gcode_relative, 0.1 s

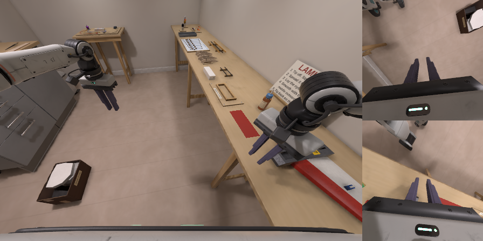R 331 -260 114, 0 0 -100, 89 45 0, 26. L 594 339 97, 0 0 -100, 12 99 0, 26. Base. Head 0 49. Camera 150 0 505, 66 0 -75, 0 -100 0

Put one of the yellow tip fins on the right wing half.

M100 (base) -17.8 0.0 0.8
